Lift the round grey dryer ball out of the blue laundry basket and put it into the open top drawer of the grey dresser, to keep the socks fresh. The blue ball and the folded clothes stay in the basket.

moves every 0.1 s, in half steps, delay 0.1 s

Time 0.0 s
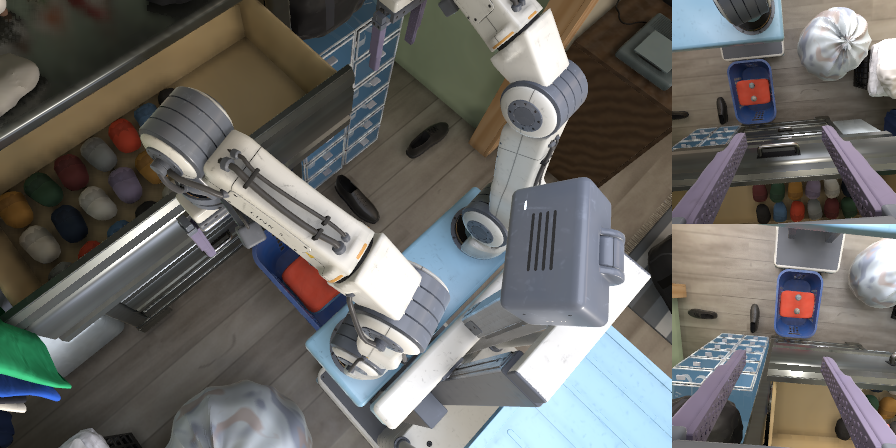C569 R530663396500600500427500431080e578633351 L470656307500600500428500431080e524631276

hold
R500502500 L500502500
R500508500e500508500 L500508500e500508500
R500516500e500516500 L500516500e500516500
R500524500e500526500 L500524500e500526500
R500532500e500534500 L500532500e500534500
R500542500e500542500 L500542500e500542500
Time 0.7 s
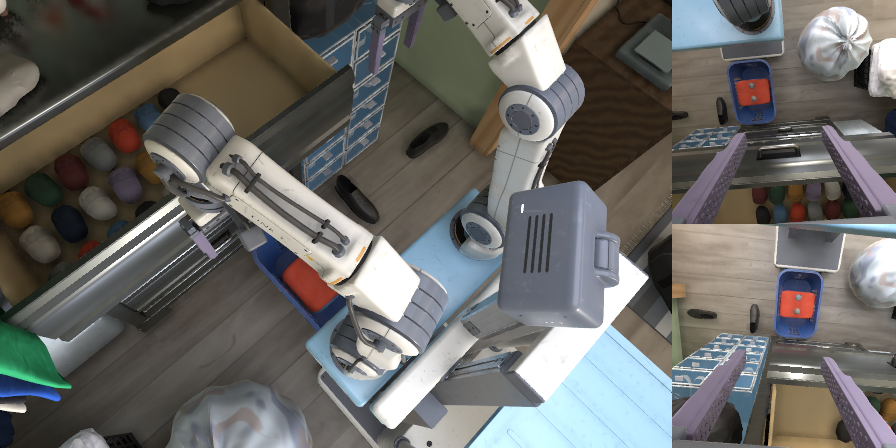C569 R530667396500600500427500431080e578636351 L470660307500600500428500431080e524635276

R500550500e502548498 L500550500e502548498
R500558500e503550496 L500558500e505550497
R500560498e505550497 L500560500e505552497
R500558500e503552496 L500558500e504552499
R500554500e500552500 L500554500e500552500
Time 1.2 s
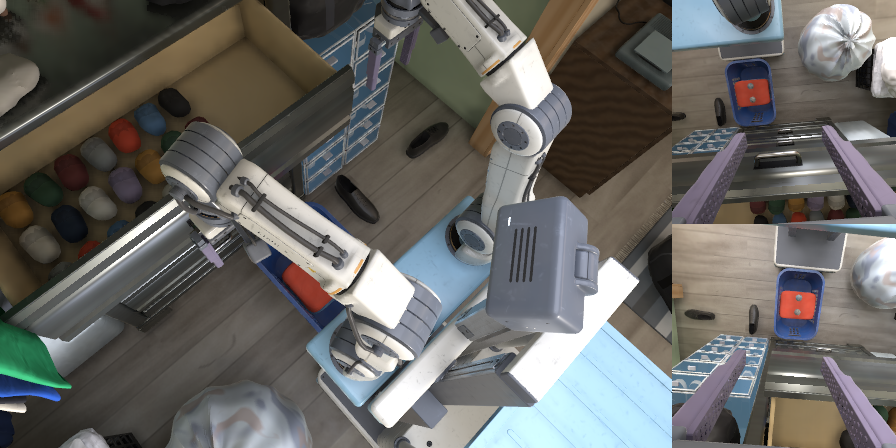C569 R530680396500600500427500431080e578647350 L469672307500600500428500431080e524646275

R500550500e500552500 L500550500e500552500
R500550500e500552500 L500550500e500552500
R500552500e500552500 L500552500e500552500
R500554500e500552500 L500554500e500552500
R500550500e500552500 L502550500e500552500
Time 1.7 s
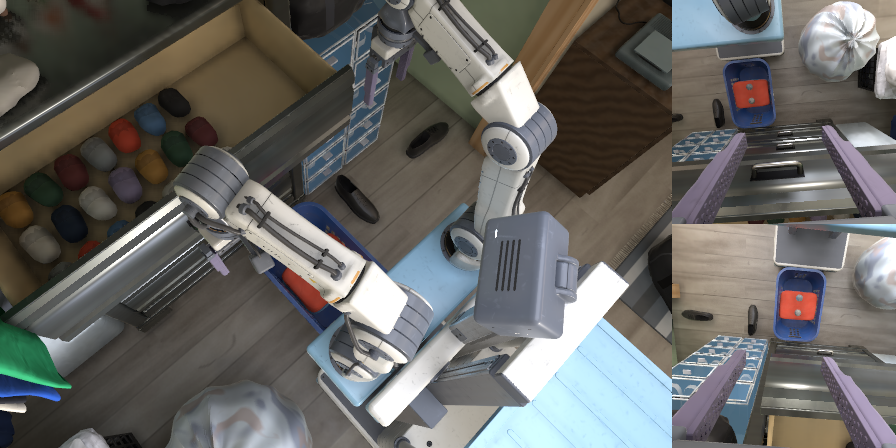C569 R530690396500600500427500431080e578656350 L469683307500600500428500431080e524655275

R500552500e500552500 L502552500e500552500
R500550500e500552500 L500550500e500552500
R500550500e500552500 L500550500e500552500
R500550500e500550500 L500550500e500552500
R500552500e500550500 L500550500e500552500
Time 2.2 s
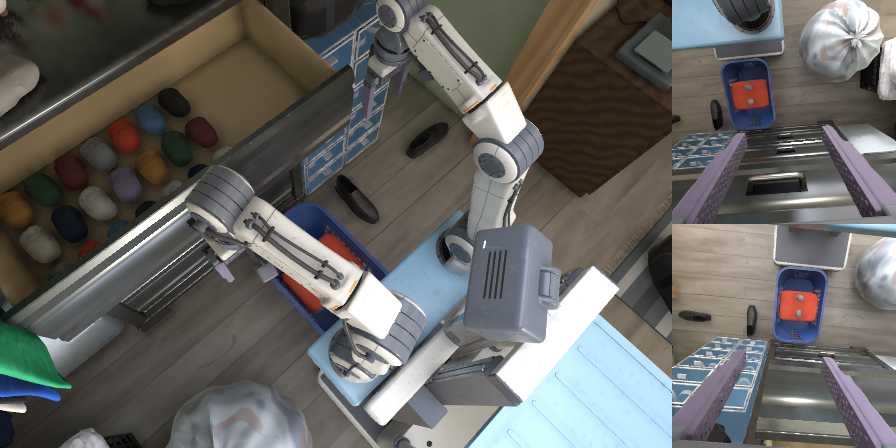C569 R530702396500600500427500431080e578669350 L470695307500600500428500431080e524668275

R500552500e500552500 L500552500e500552500
R500548500e500552500 L500550500e500552500
R500550498e500552500 L500552500e500552500
R500552500e500552500 L500550500e500552500
R500552500e500552500 L500550500e500552500
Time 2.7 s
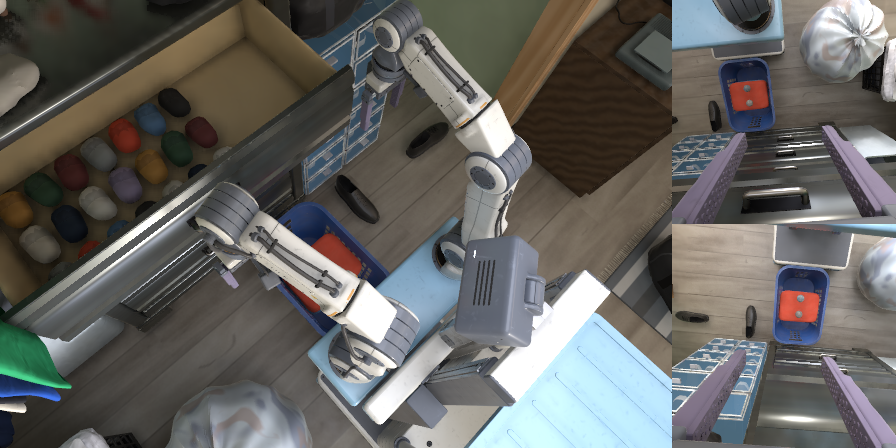C569 R530713396500600500427500431080e578681350 L470706307500600500427500431080e524679275

R500550500e500552500 L500550500e500552500
R500552500e500552500 L500552500e500552500
R500550500e500552500 L500552500e500552500
R500550500e500552500 L500552498e500552500
R500550500e500552500 L500550498e500552500
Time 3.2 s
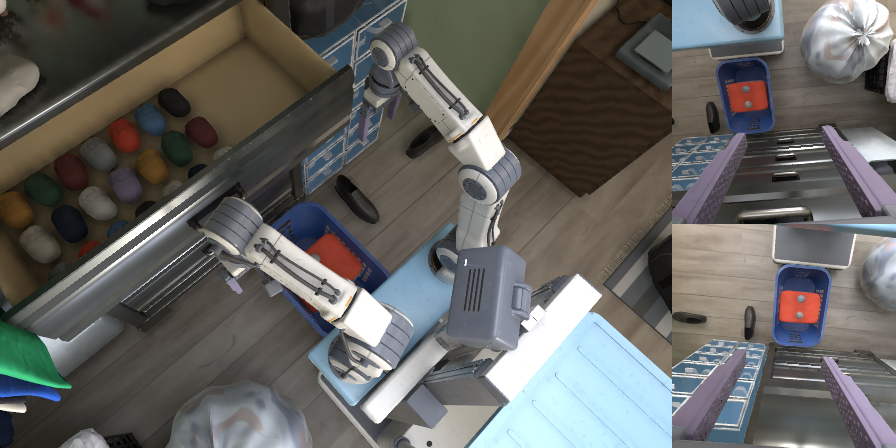C569 R530723396500600500427500431080e578690350 L470716307500600500427500431080e524688275

R500554500e500552500 L500552500e500552500
R500552500e500552500 L500550500e500552500
R500550500e500552500 L500552500e500552500
R500552500e500552500 L500552500e500552500
R500552500e500552500 L500552500e500552500
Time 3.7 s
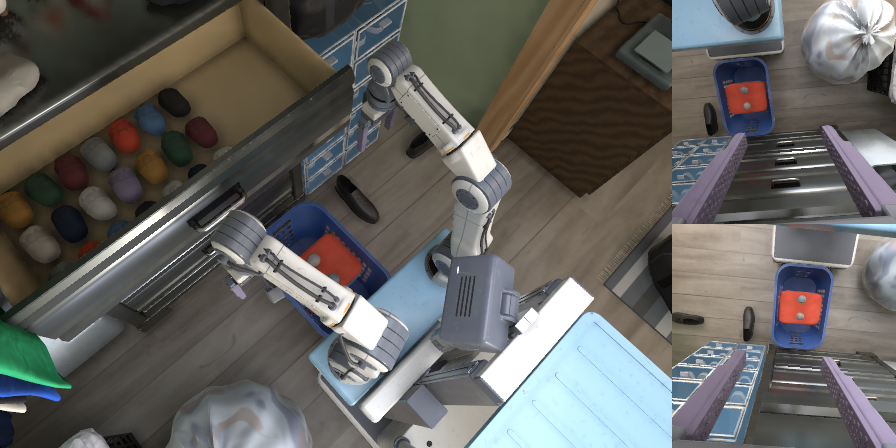C569 R530735396500600500427500431080e578701350 L470728307500600500427500431080e524700275

R500552500e500552500 L500552500e500552500
R500550500e500552500 L500550500e500552500
R500546500e498552502 L500546500e498552502
R500540500e495552503 L500540500e493552503
R500532500e495544503 L500530500e493544503
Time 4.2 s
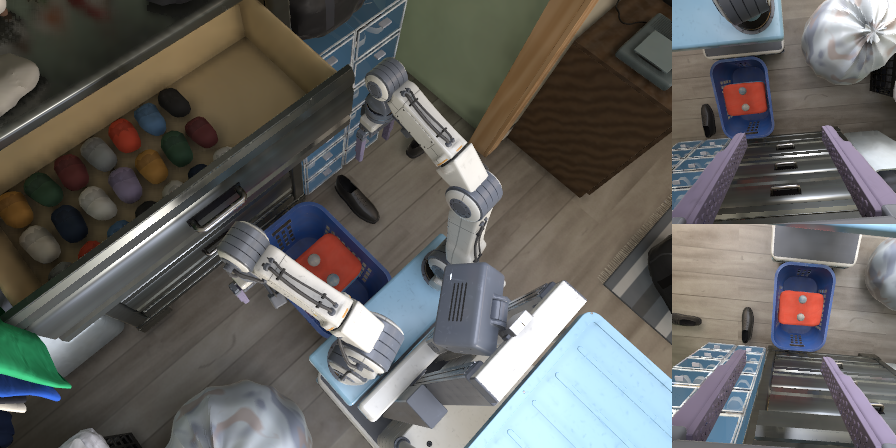C569 R530746396500600500427500431080e578712350 L470738307500600500428500431080e524711275

R500522500e498530502 L500522500e496530501
Re500514500 L500512500e500514500
Le500504500
R500502500
hold
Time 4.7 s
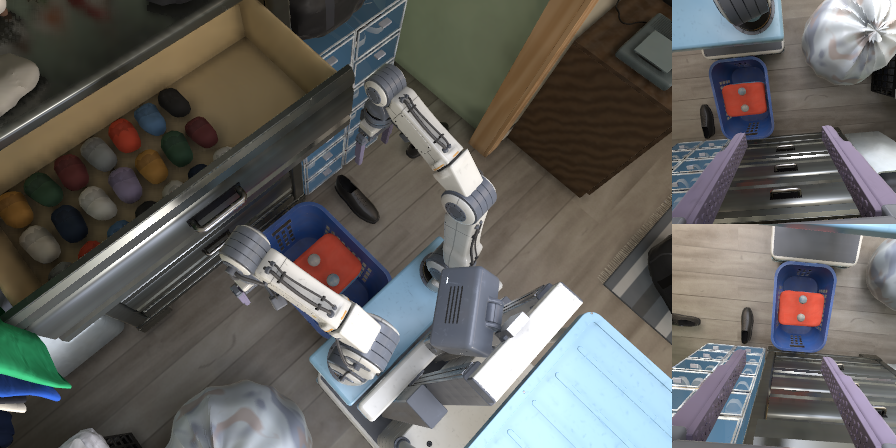C569 R530749396500600500427500431080e578719351 L469742307500600500428500431080e523717276

hold
R496530499
R492560499502498500500
R487596496502496502500
R483616495503496505500
R479630494503496505500
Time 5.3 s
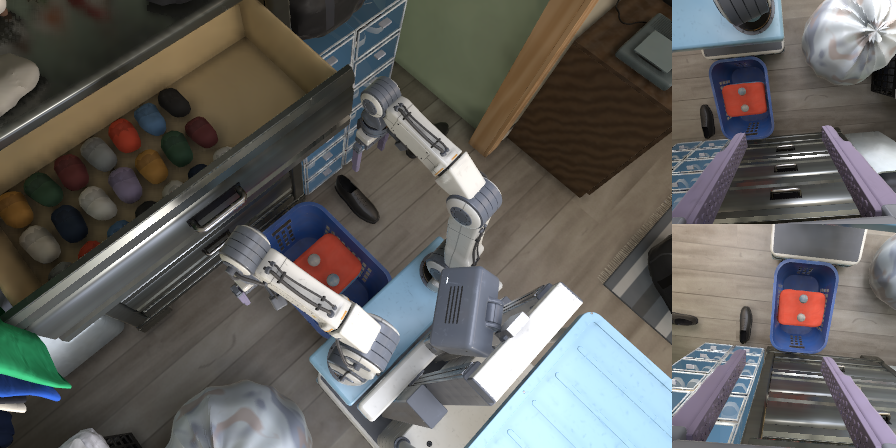C569 R528760396499600501428500430080e580718349 L470742307500600500428500431080e523717276

R478634496505494505500
R478636496505494505500
R478636496505494505500
R479636494505494507500
R479636494505492507500
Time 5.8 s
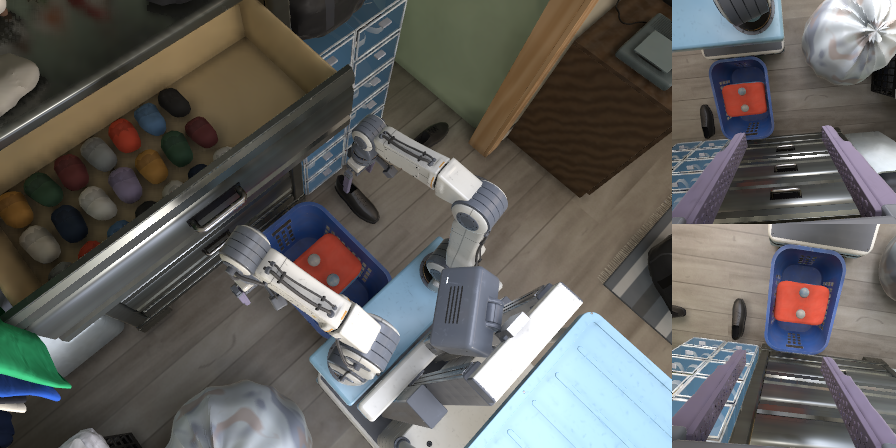C569 R524790395496600504431500428080e582717346 L470742307500600500428500431080e523717276

R479634494505492507500
R478636496505492507500
R478634496505492507500
R479636494507492507500
R477634494506492509500
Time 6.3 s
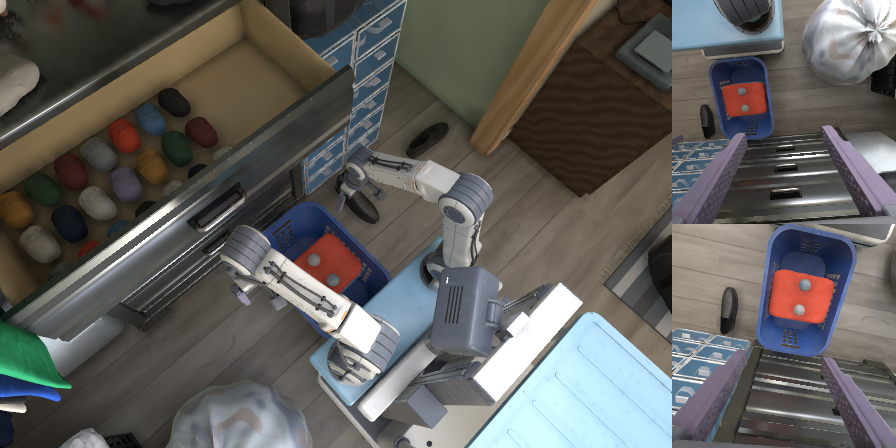C569 R518822394491599507436500423080e573719352 L470742307500600500428500431080e524717276

R479636494506492509500
R478634496504492509500
R479636494505492507500
R479634494507492507500
R479636494507492507500
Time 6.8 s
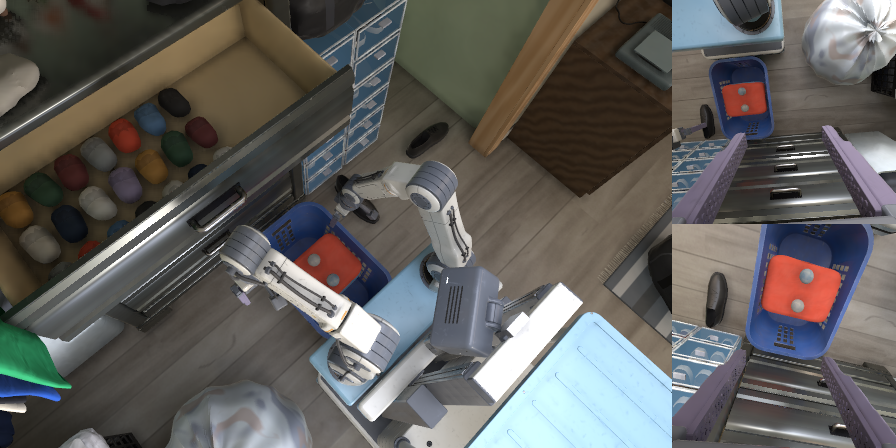C569 R514852393485598511441500420080e556728363 L469742307500600500428500431080e524717276

R477634494506492509500
R477636492504492509500
R479636492504492509500
R479636492505492507500
R479634492507492507500
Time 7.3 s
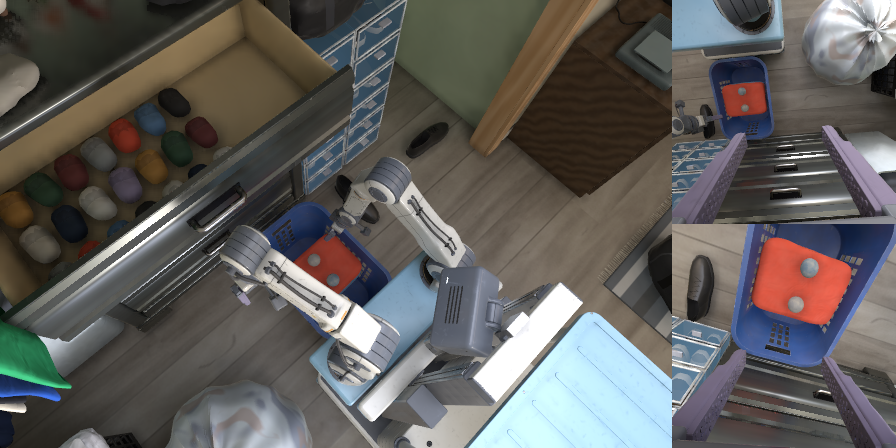C569 R509882391479597513446500416080e535748375 L469742307500600500428500431080e524717276

R479634492507492507500
R481634493505492507500
R481636493503494507500
R481636491503494507500
R481636491503494507500
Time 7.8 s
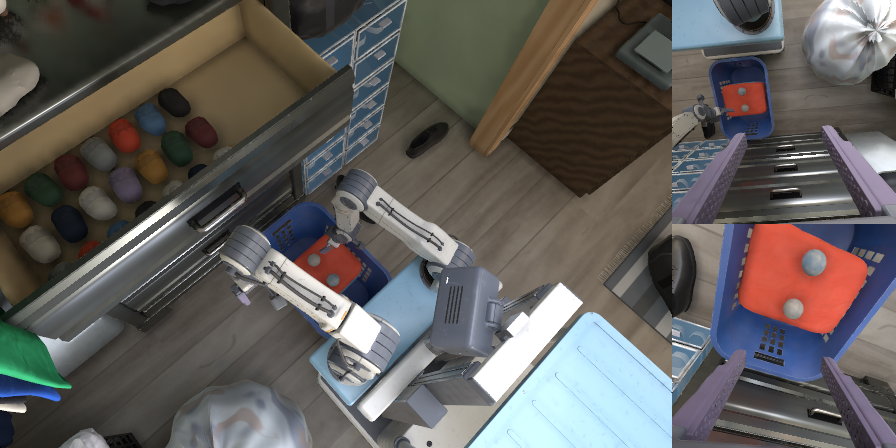C569 R504912390474595515450500413080e521777380 L469742307500600500428500431080e524717276

R481634493503494507500
R479634494503496505500
R476634498
R476632500502498502500
R475622504
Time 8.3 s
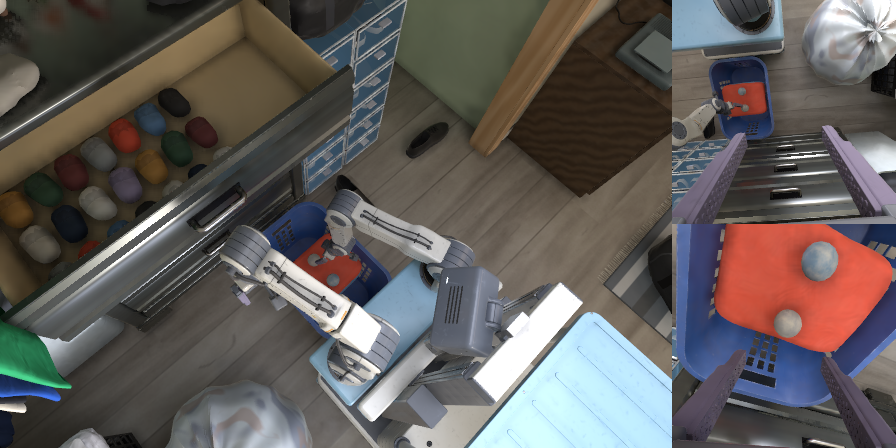C569 R500938389471594516453500412080e517802380 L469742307500600500428500431080e524717276

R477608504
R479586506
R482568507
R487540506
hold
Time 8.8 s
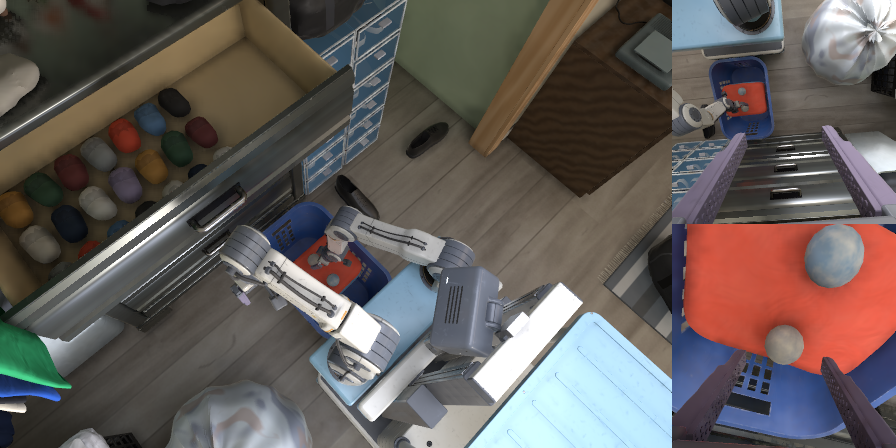C569 R495960390470594516453500412080e520827377 L469742307500600500428500431080e524717276

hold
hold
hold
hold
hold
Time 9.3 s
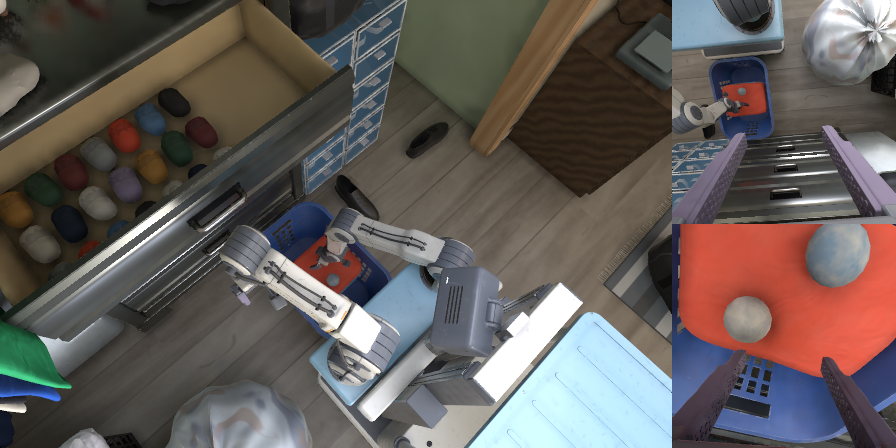C569 R495960390470594516453500412080e520827376 L470742307500600500428500431080e524717276

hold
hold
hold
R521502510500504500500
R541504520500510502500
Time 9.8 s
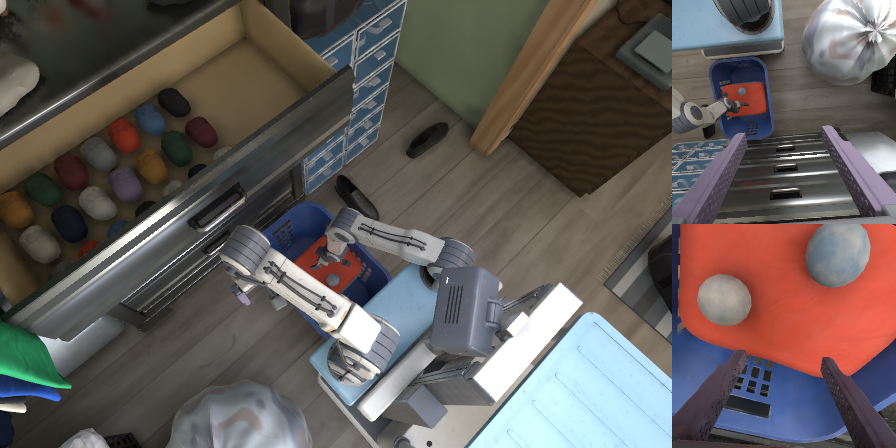C569 R495960390470594516453500412080e521827377 L469742307500600500428500431080e524717276

R562510529500518502500
R567516534498522502500
R565530536498522500500
R554540536500518500500
R537548533502512500500
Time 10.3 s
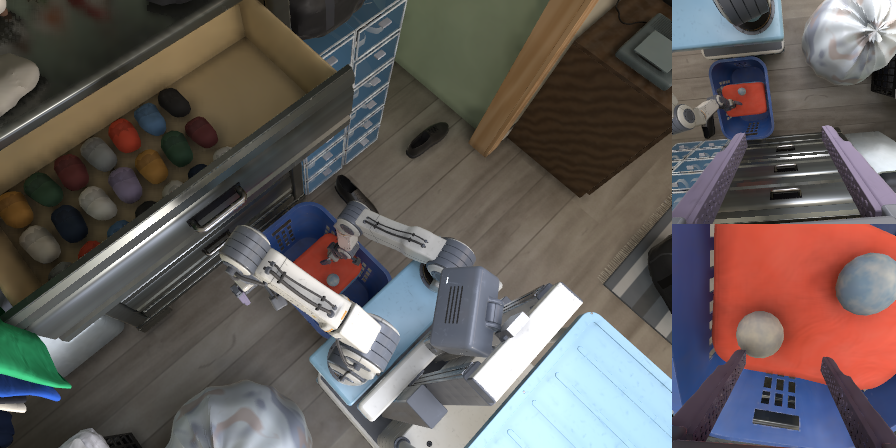C569 R509965397472594519441499419080e527832385 L469742307500600500428500431080e524717276

R519550528
R507544519
R500536512
R497522506
hold
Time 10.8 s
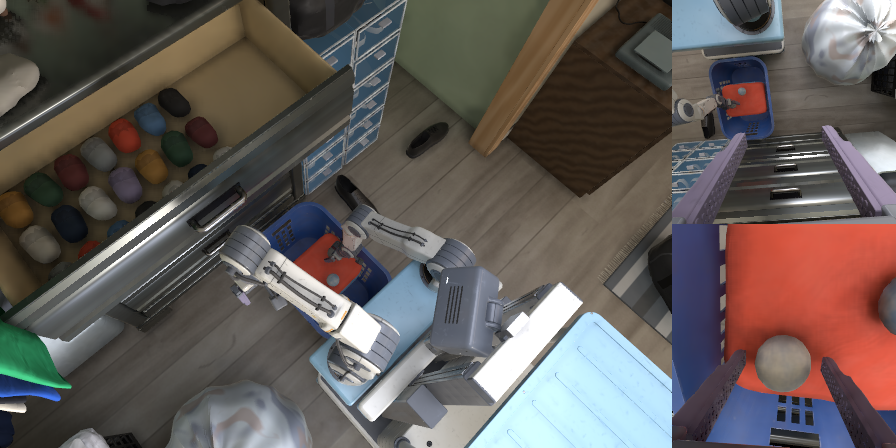C569 R511974401472594521439499421080e533841385 L469742307500600500428500431080e524717276

hold
hold
R500500500500500498460
R500500500500500498460
R498498500500500500460
R500498500500500500479
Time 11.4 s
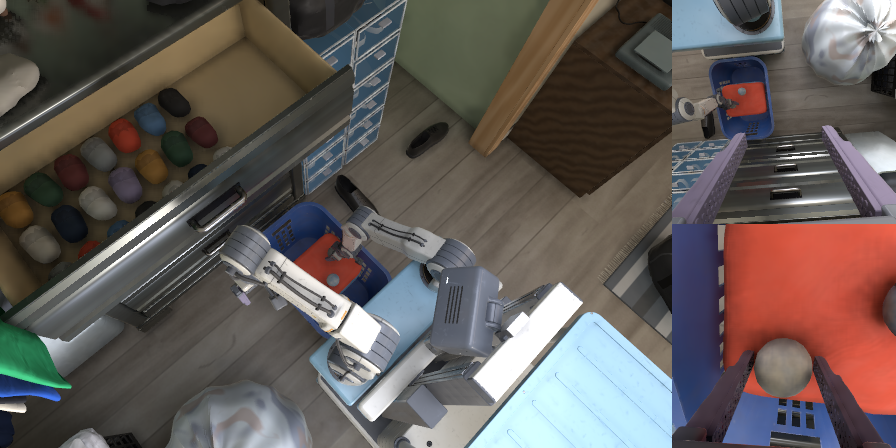C569 R511974402473594521439500421054e533841384 L470742307500600500427500431080e524717276

R500496500
R498482500
R496462497502498500500
R489434492502496500500
R484414487500492498500
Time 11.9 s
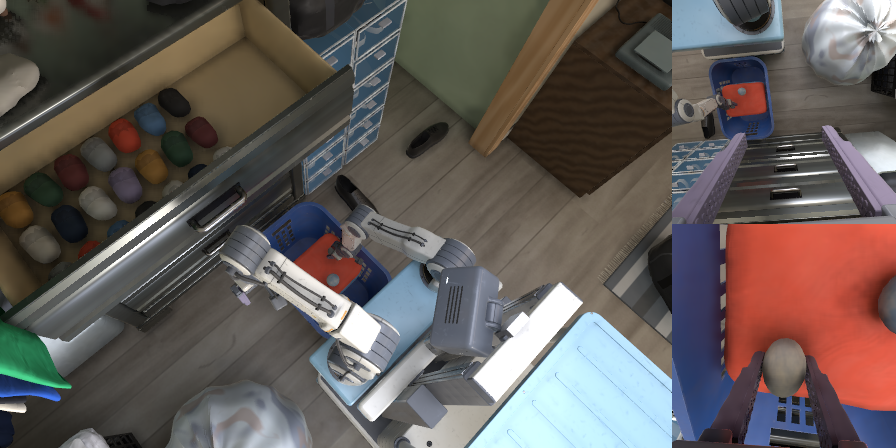C569 R510970401473594521439500421039e530835385 L469742307500600500428500431080e524717276

R475398481500490498500
R470392476500488498494
R464390471500486500500
R461392469500486500500
R459394466498486500500
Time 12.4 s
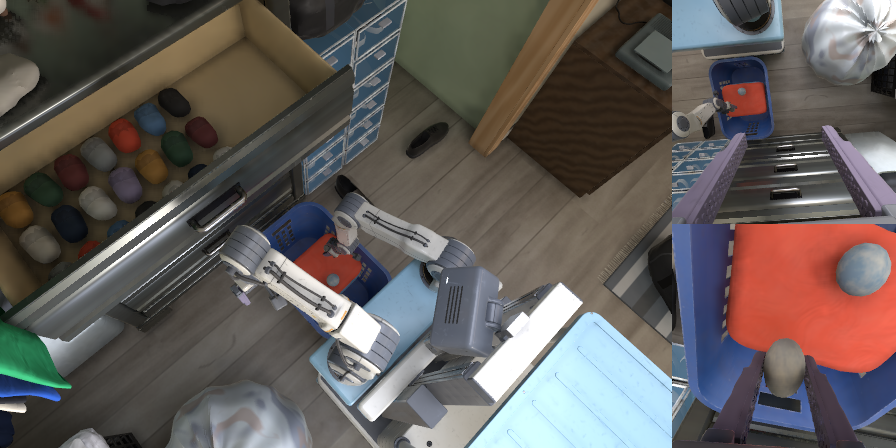C569 R504948397472594520446501416038e521812384 L469742307500600500428500431080e524717276

R459396466498488500500
R461402467498490500500
R463412469498492500500
R468426474
R473440479498498502500
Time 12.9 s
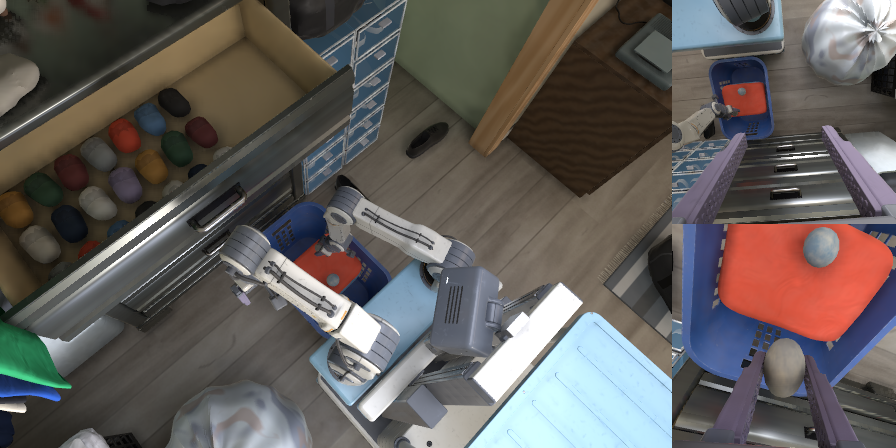C569 R496927390470594516453500412038e516792378 L469742307500600500427500431080e523717276

R484462487
R491482494
hold
hold
hold
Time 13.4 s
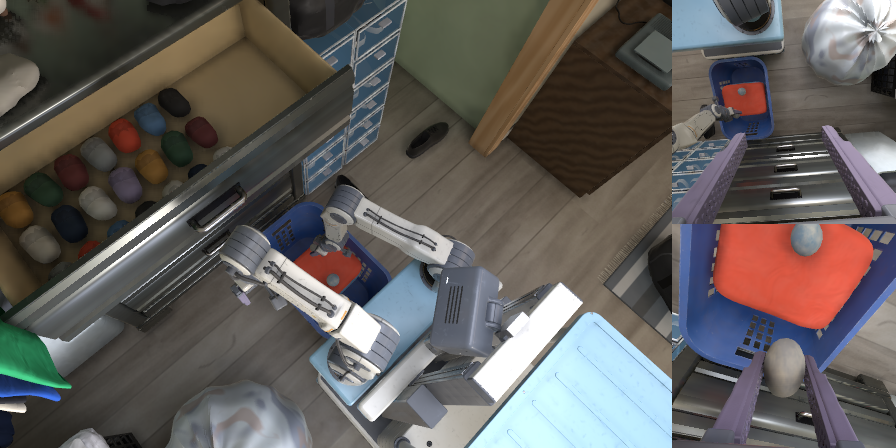C569 R493920388470594515453499412038e516787376 L469742307500600500428500431080e524717276

hold
R500496500 L500496500
R500488500e500488500 L500488500e500488500
R500478500e500478500 L500478500e500478500
R500468500e500468500 L502468500e502466498
R500460500e500460500 L502460500e502458498
R500450500e500450500 L500450500e500452500
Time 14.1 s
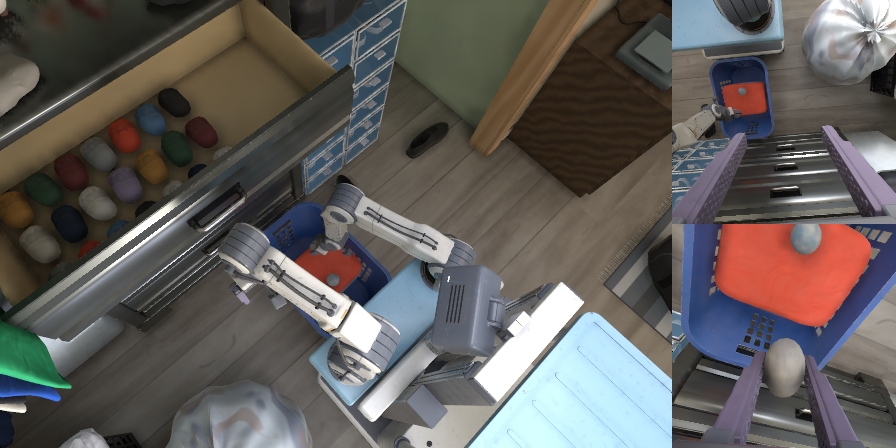C569 R493916388470594515453499412038e516782376 L470738307500600500428500431080e523712276

R500442500e502442500 L500442500e498448502
R500436500e502436500 L500436500e493448503
R500438500e502438500 L500438500e495448503
R500444500e500444500 L500444500e498448502
R500448500e500448500 L500448500e500448500
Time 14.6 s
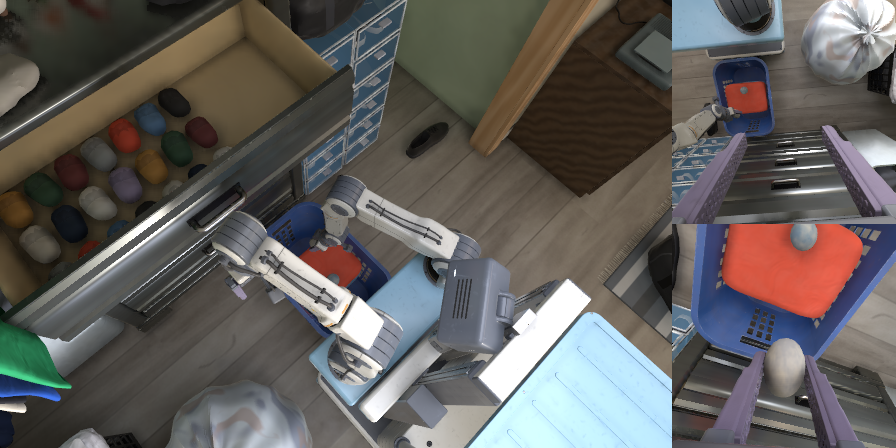C569 R493903388469594515453499412038e516769376 L470725307500600500428500431080e523701276

R500448500e500448500 L500448500e500448500
R500446500e500446500 L500446500e500448500
R500446500e500446500 L500446500e500446500
R500444500e500444500 L500446500e502446500
R500448500e500448500 L500448500e500446500
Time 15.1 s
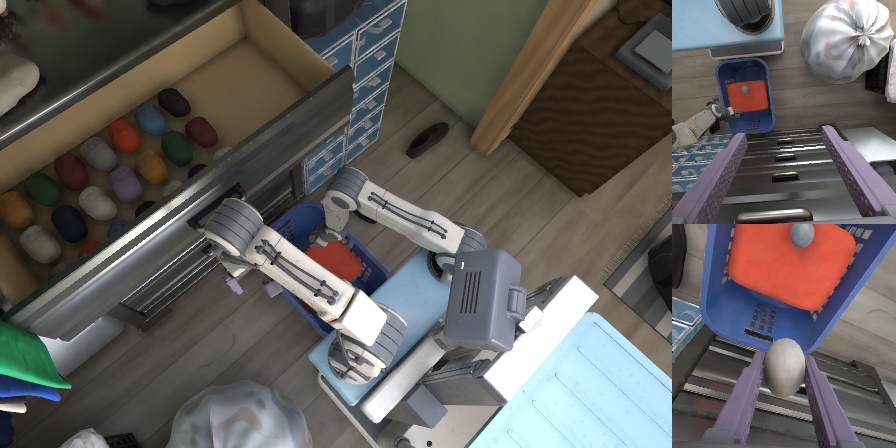C569 R493893388470594515453499412038e516760376 L470715307500600500428500431080e523692276

R500446500e500446500 L500446500e502448500
R502448500e500448500 L500448500e502446500
R500446500e500446500 L500446500e500446500
R500448500e500448500 L500448500e502448500
R500446500e500446500 L500446500e500448500
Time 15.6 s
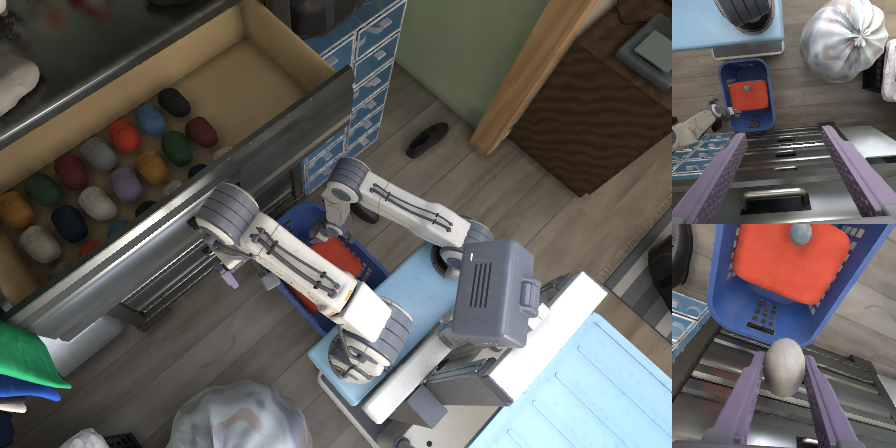C569 R493880388470594516453499412038e516746376 L470702307500600500428500431080e523677276

R500444500e500444500 L500444498e500448500
R500444500e500444500 L500444500e500446500
R500444500e500444500 L500444500e502446500
R500446500e500446500 L500446500e500446500
R500446500e500446500 L500446500e500446500
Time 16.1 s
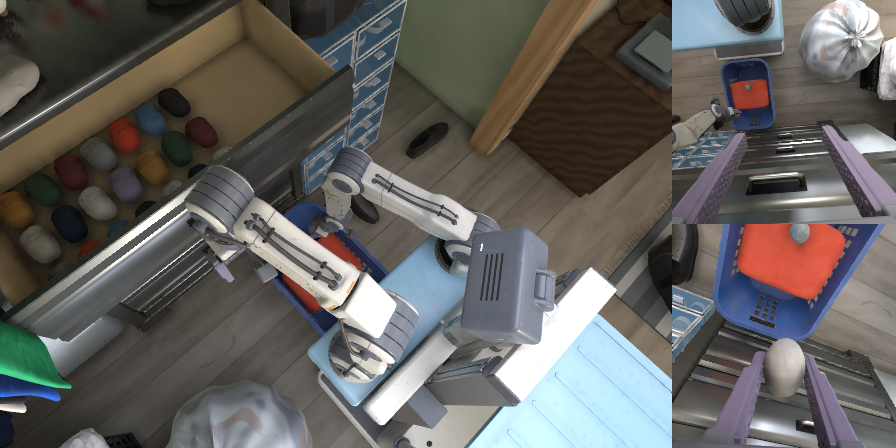C569 R493868388470594515453499412038e516734376 L469690307500600500428500431080e523666276

R500446500e500446500 L500446500e502446500
R500446500e500446500 L500446500e500446500
R500446500e500446500 L502446500e500446500
R500446500e500446500 L500446500e500448500
R500448500e500448500 L500448500e502448500
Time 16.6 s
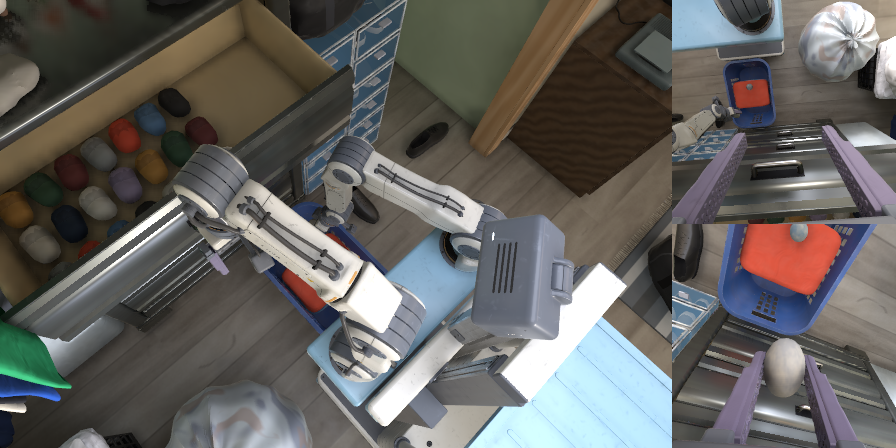C569 R493857388470594515453499412038e516722376 L470678307500600500428500431080e523654276

R500448500e500448500 L500448500e500448500
R500450500e500450500 L500450500e502448498
R500456500e498454500 L500456500e505448497
R500464498e498464502 L500464500e507452495
R500474500 L500474500e507466497
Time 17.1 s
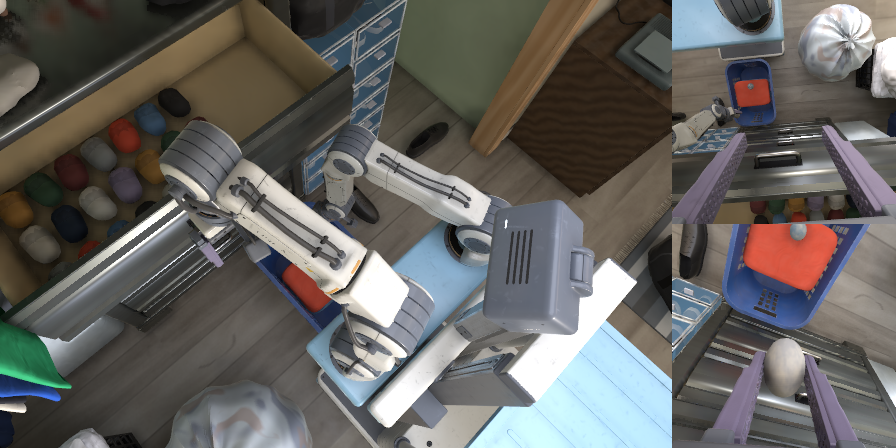C569 R493846388470594516453499412038e516712376 L469668307500600500428500431080e523643276

hold
hold
hold
hold
hold
hold
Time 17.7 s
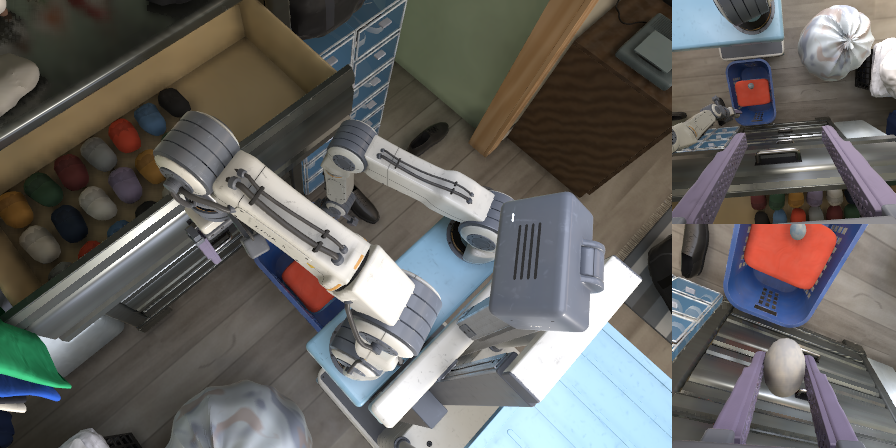C569 R493844388470594516453499412038e516710376 L469665307500600500428500431080e524640276

R503470496498502500500
R503438492496504499500
R506402491496508499500
R506382489494512499500
R508370487494514501500
R508364487492516501500
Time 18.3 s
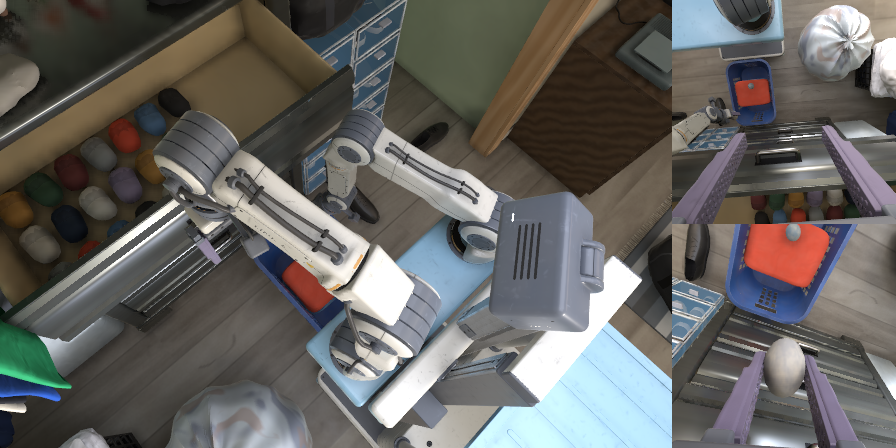C569 R494827386470594514448497414038e521691373 L469665307500600500428500431080e523640276

R508364487492518501500
R508362487492518501500
R508362487494520501500
R508362489494520501500
R508364489491522503500
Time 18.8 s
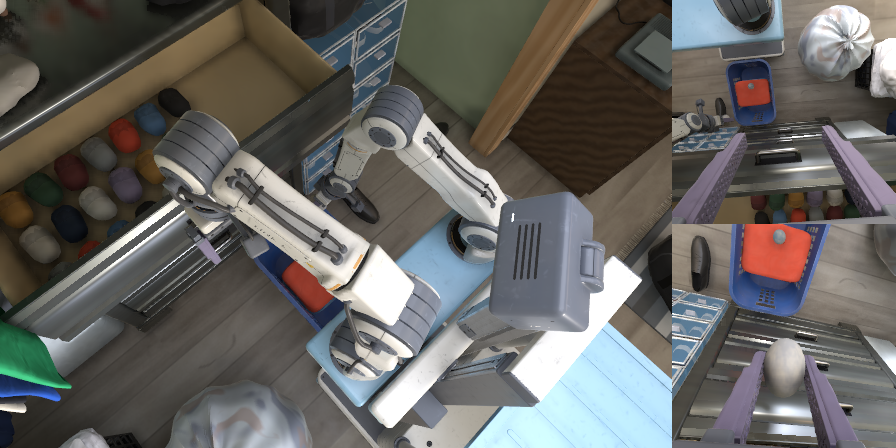C569 R496797383471595514437492423038e536664364 L469665307500600500428500431080e523640276

R508364489491522503500
R510364490491524503500
R510362490491524503500
R510362492493526505500
R508362491493526505500
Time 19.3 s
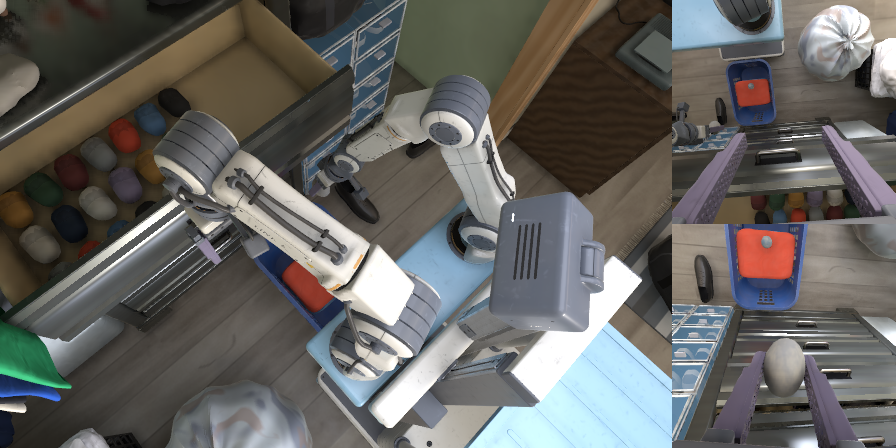C569 R498767381471595513425486435038e559647354 L469665307500600500428500431080e523640276

R510364492493526505500
R510364492491526504500
R509364494491526506500
R509362494493526507500
R509362496493526507500
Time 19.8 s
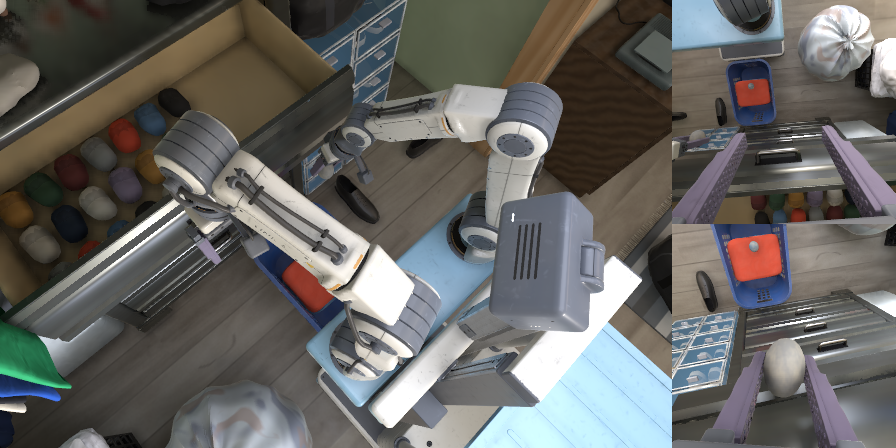C569 R499740379470594513416480450038e576642346 L469665307500600500428500431080e523640276

R506362499493526505500
R498364510493526505500
R490366523493526503500
R477374539493526503500
R466384555494526501500
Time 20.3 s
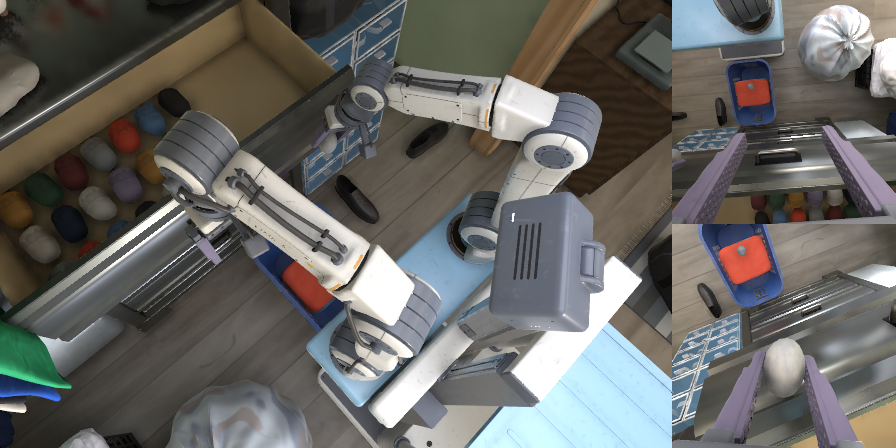C569 R500707381468594515408473471038e585640342 L469665307500600500428500431080e523640276

R450404572494526499500
R437424588494524497500
R427450599494524497500
R420474606495524495500
R420504606495522495500
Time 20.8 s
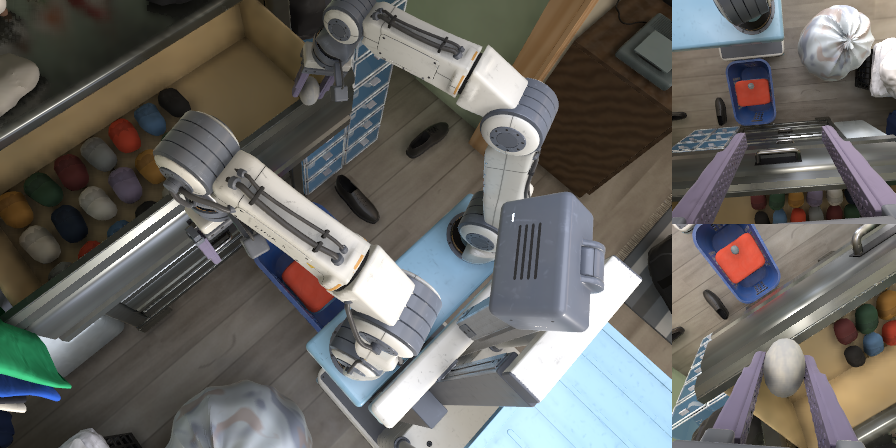C569 R490690396472595515404474488038e570643351 L469665307500600500428500431080e523640276

R421532604493522493500
R431564591491520492500
R439592579491520492500
R452612563492518490500
R460622552492516490500
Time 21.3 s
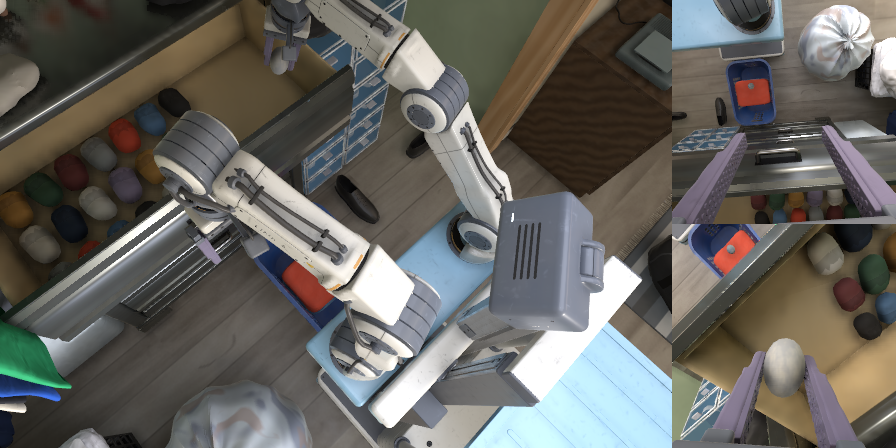C569 R473700418481597513402480507038e541664373 L469665307500600500427500431080e523640276

R468628541492514490500
R474630532491512492500
R479630527493508493500
R484626522
R487614518499500496500
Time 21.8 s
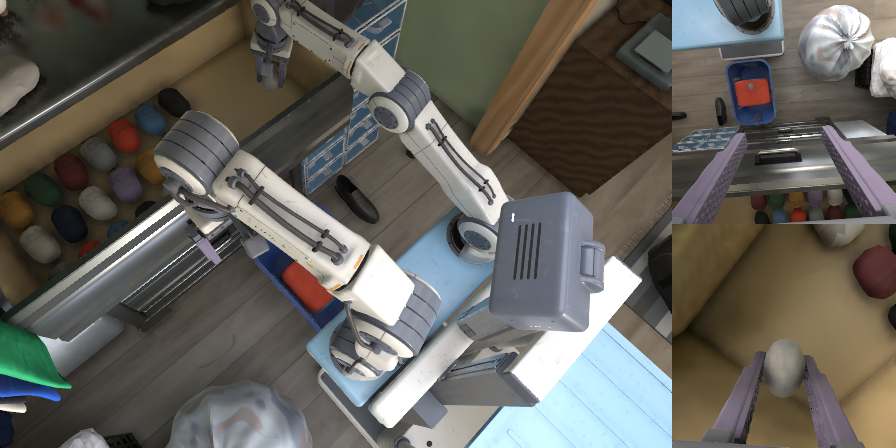C569 R467727426489599508402487517038e533677380 L469665307500600500428500431080e523640276

R492598513
R492578509498500498500
R495558505
R497534504
hold
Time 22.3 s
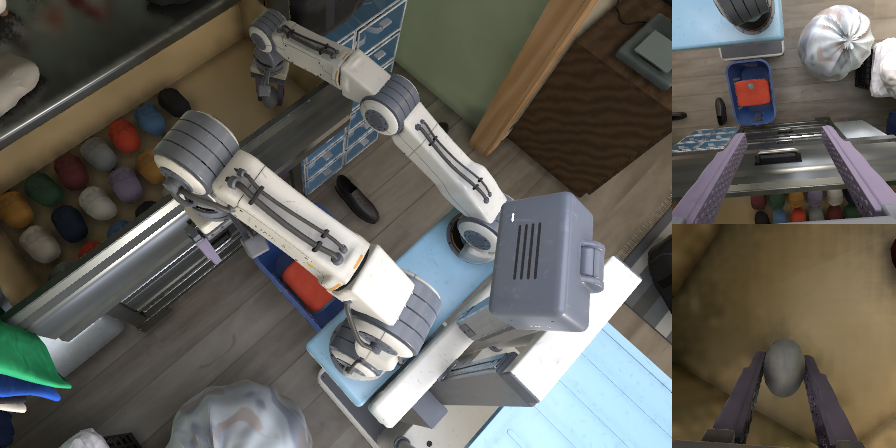C569 R465746429490599507402489518038e531682382 L469665307500600500428500431080e523640276

hold
hold
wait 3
R500504500
R500508500
R500514500
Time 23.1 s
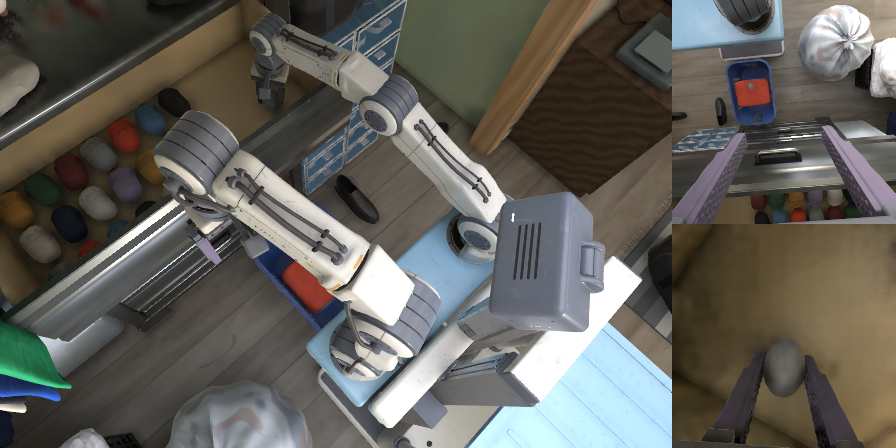C569 R465748429490599507402489518038e531682382 L469665307500600500428500431080e523640276

R500514500
R500514500
R500514500
R500514500
R500514500
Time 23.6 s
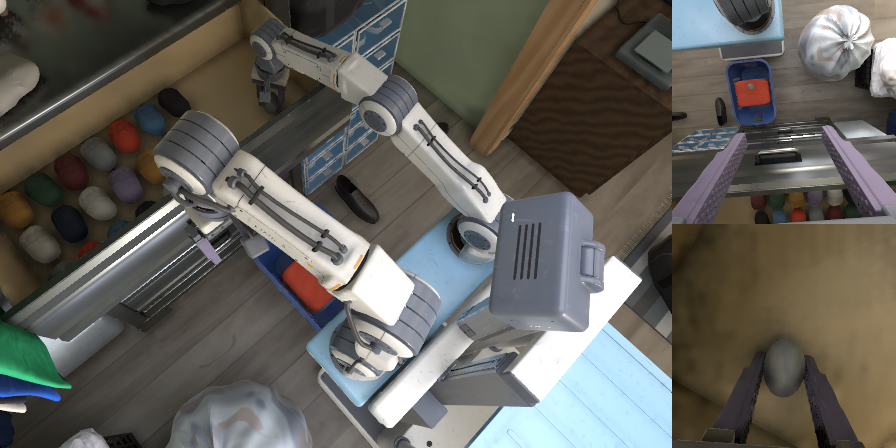C569 R465751429490599507402489518038e531682382 L469665307500600500428500431080e523640276

R500500500
hold
hold
hold
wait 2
R500500500500500500536
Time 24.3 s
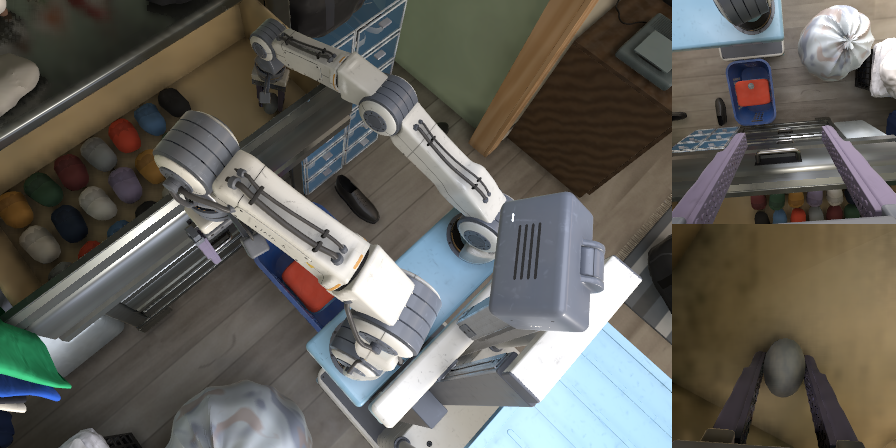C569 R465751429490599507402489518038e531682382 L469665307500600500428500431080e523640276

hold
hold
hold
hold
R500486500
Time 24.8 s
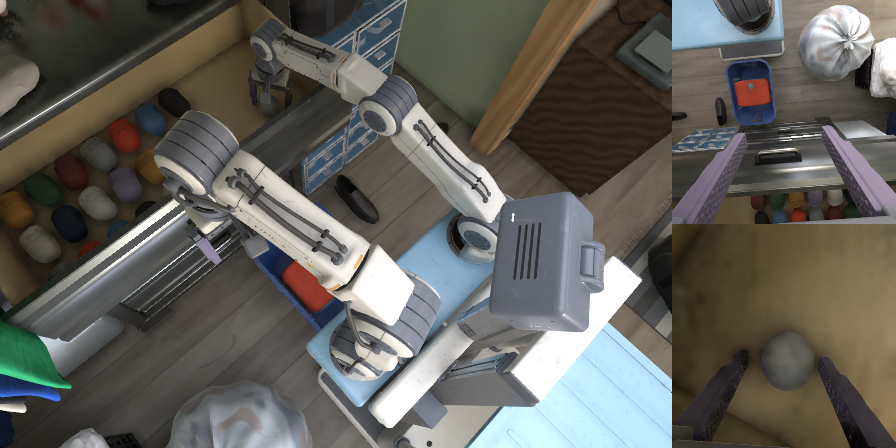C569 R465751429490599507402489518074e531682382 L469665307500600500428500431080e523640276

R502466498
R503436494502500500500
R508412491502500502500
R510394488
R513386484503500505500
